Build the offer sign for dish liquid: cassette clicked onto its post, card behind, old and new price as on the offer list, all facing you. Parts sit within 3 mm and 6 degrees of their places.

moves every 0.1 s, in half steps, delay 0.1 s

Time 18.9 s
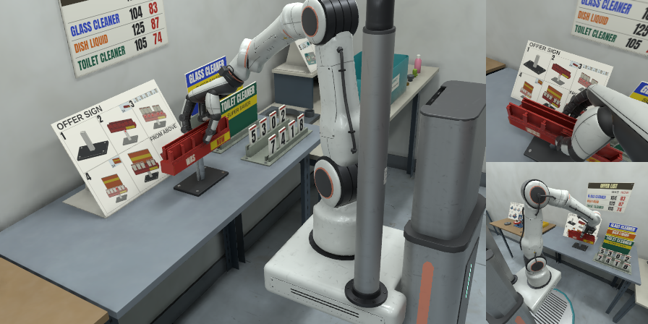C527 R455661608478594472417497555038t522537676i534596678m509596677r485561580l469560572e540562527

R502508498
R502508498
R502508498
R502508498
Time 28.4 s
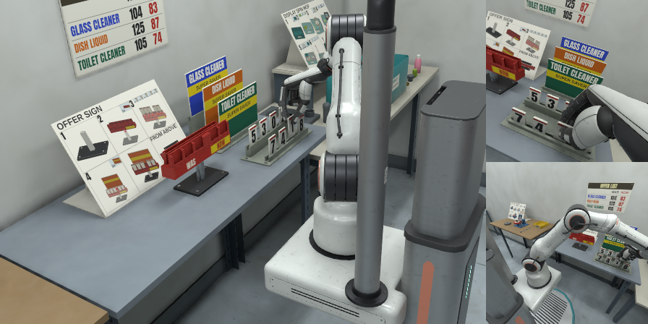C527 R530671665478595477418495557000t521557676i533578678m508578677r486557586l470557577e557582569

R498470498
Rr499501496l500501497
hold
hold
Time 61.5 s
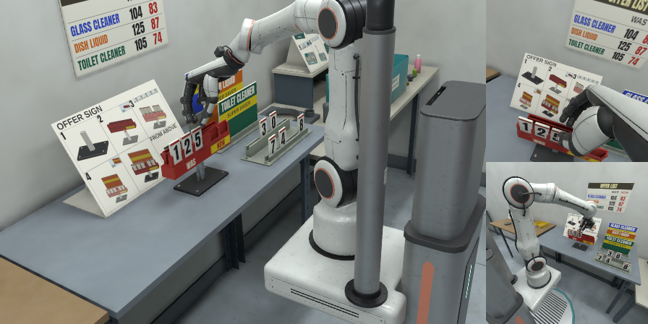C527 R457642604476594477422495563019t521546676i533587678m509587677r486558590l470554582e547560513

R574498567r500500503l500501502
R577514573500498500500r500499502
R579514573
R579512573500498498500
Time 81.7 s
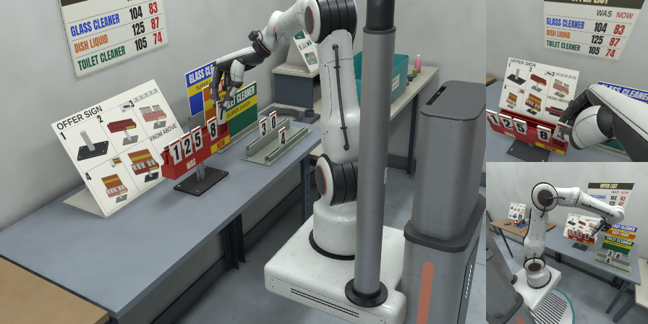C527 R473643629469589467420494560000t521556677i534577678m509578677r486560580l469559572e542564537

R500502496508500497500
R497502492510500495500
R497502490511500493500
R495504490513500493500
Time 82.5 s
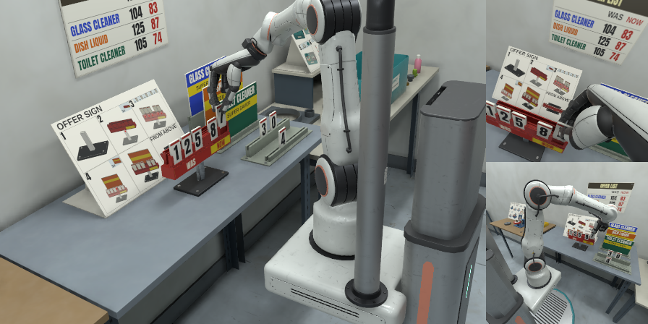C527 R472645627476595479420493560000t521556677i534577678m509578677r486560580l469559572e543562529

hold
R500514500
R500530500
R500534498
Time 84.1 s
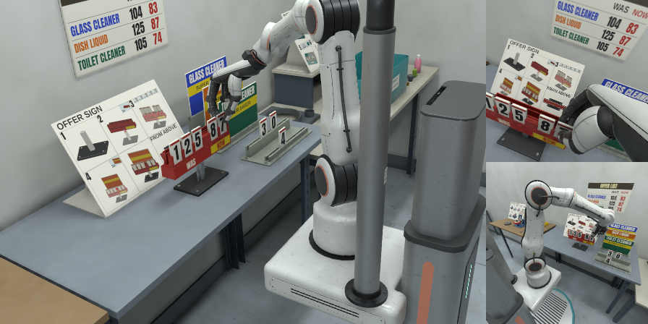C527 R472652627477595480420493560014t521549677i534584678m509584678r486557587l469556578e542563530

R500448500i500501500m500501500r500500503
R501422512r500500503
R500412526502500498500r500500503l500500501
R499426544510500495500r500500503
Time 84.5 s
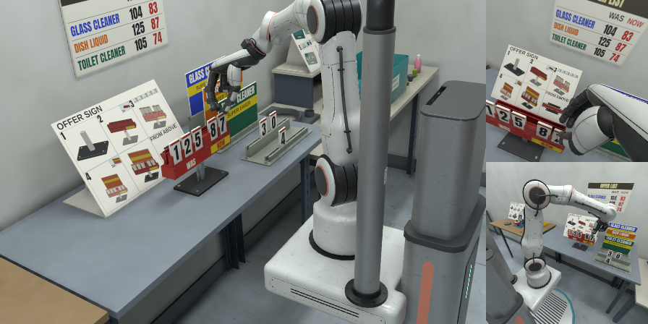C527 R472642628476595480420493560017t521547677i534585678m509585678r486557591l470555584e543562529

R496452556519500489500
R495470576527500484500
R496480592531500482500
R495484598531500484500
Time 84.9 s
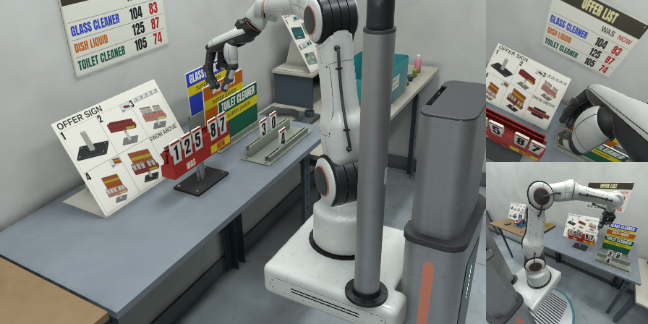C527 R472630642485599492419492559017t521547677i534585678m509585678r486557594l469555584e541563533

R495486600531500484500
R495488600531500484500
R495488598533500484500
R496490594535500484500
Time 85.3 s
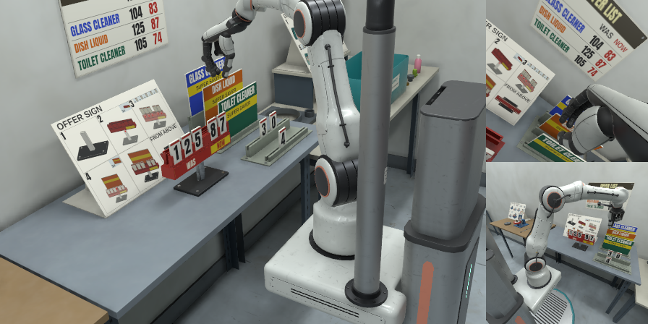C527 R472627665498599513418491557017t521547677i534585678m509585678r486557594l469555584e536567544

R496496590533498484500
R497514576527498488500
R498534564518500493500
R499544542
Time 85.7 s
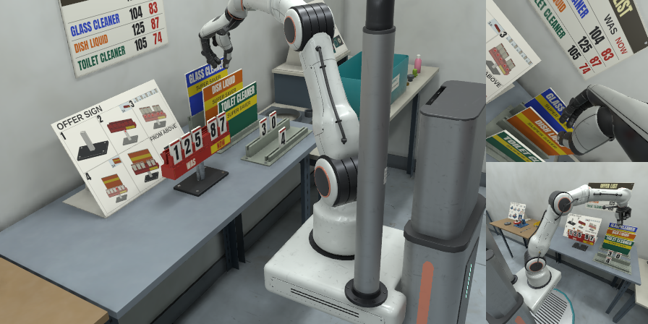C527 R472627686509594533416489554017t521547677i534585678m509585678r486557594l469555584e532573554

R501544522506500500500
R501526508
R502508498
R500498496502500500500
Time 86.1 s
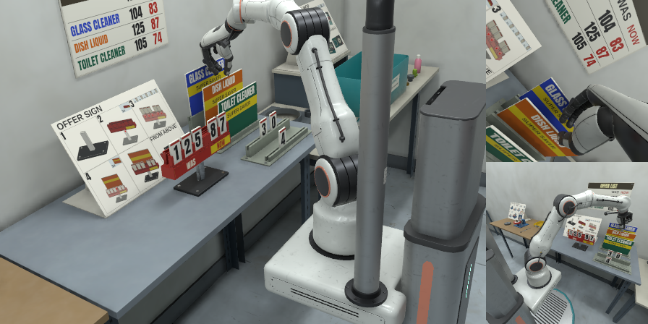C527 R472635693510592538416488553017t521547677i534585678m509585678r486557594l469555584e530575558

hold
hold
R502516496
R502532496
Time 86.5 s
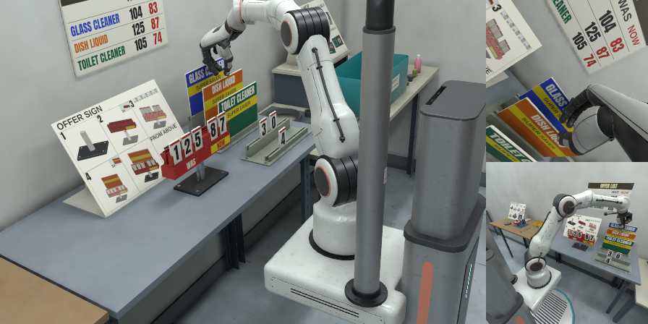C527 R472636693510592538416487553017t521547677i534585678m509585678r486557594l469555584e530575558

R502540496500500498500
R502534498
R500518496
hold
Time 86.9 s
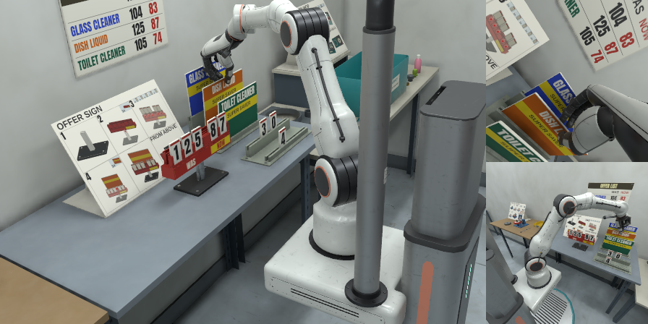C527 R472644693511592538416488553017t521547677i534585678m509585678r486557594l469555584e530576558

R500498496
Rt500504500i500497500m500498500
Rt500506500i500494500m500495500
R502496498
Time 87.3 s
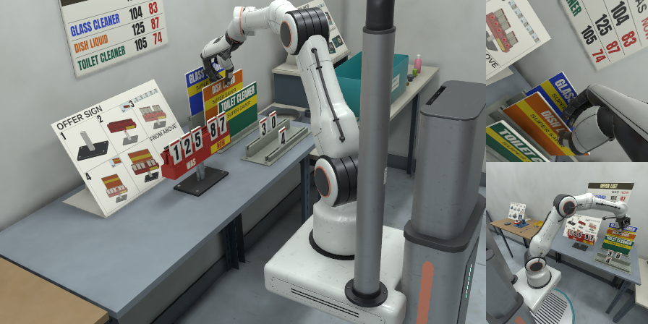C527 R472644693511592538416488553015t521548677i534585678m509585678r486557594l469555584e530576558

Rt500505500i500494500m500495500
Rt500505500i500494500m500495500
Rt500505500i500494500m500495500
Rt500500499i500499499m500495500
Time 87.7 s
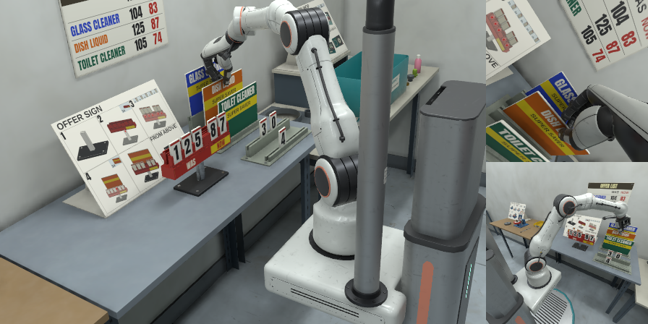C527 R472644693511592538416488553002t521554677i534577679m509578678r486557594l469555584e530576558

Rt501508497i499496498m500498498r500500499l501500499
Rt502515495i498493497m499496497r500500496l501501496
Rt502521493i498491497m499494496
R502494498t502519494r500500496l501501496
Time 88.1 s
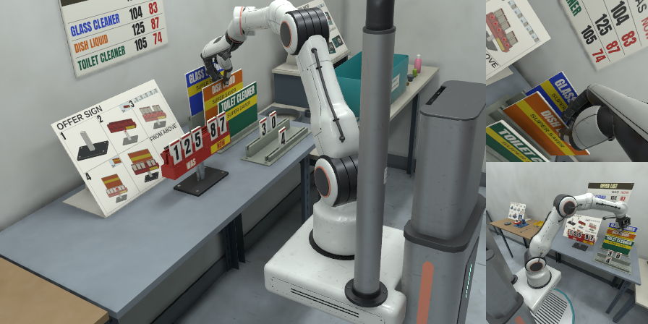C527 R472644693511592538416488553000t521555677i534576678m509577678r486557592l470556583e530576558

R502474498t502518494r500500496l501501497
R502452496r500500496l501501497
R500442496i497490496r500501496l500501497
R500450498r499501496l500501497
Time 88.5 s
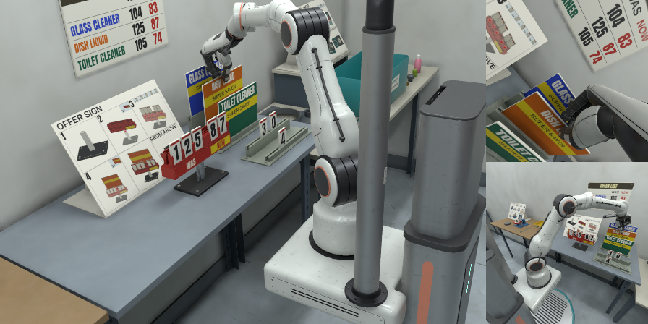C527 R473638693511592538416488553000t521556677i534576678m509577678r486557586l470557577e530575558

R500470498
Rr499501496l500501497
hold
hold
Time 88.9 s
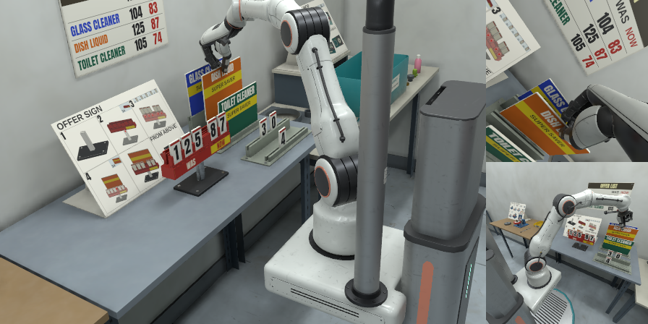C527 R472633693511592538416488553000t521556677i533576678m509577678r486558582l469559574e530575558

Rr500502499
hold
R500496496
Rr500502499l500500499
hold
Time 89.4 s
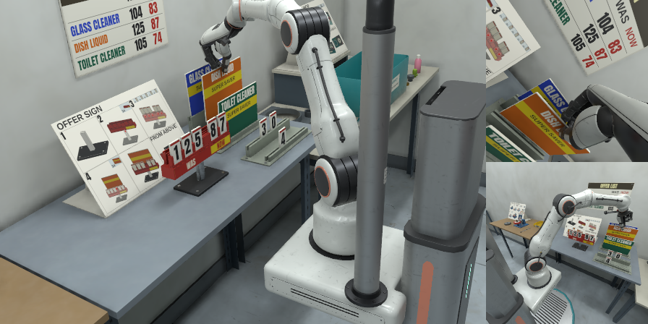C527 R472633693511592538416488553000t521556677i533576678m509577678r486560580l469559573e530575558

hold
R500474496
R500448496
R500420494
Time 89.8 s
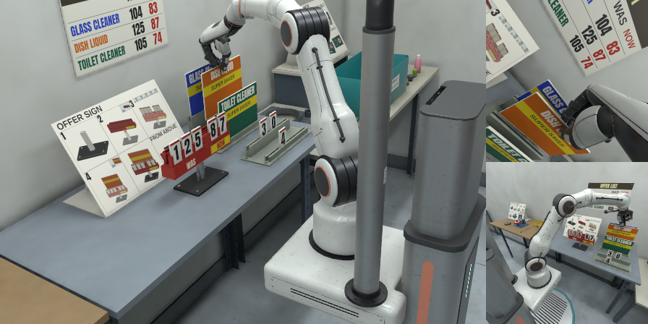C527 R472628692511592538416488553000t521556677i533576678m509577678r486561579l469559572e530575557

R497408490
R490406471
R484420447
R475452422
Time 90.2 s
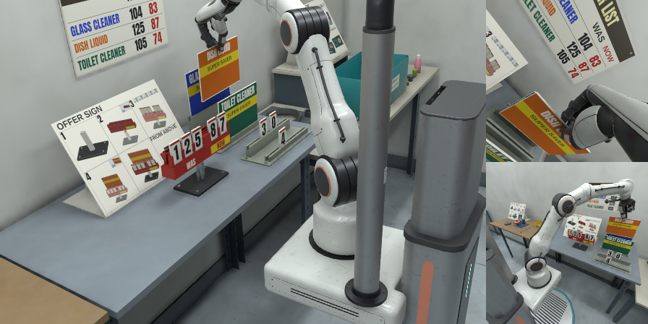C527 R471611688511592538416488553000t521556677i533576678m509577678r486561579l469559572e530575557

R466480406
R467496400
R467498398
R471496398
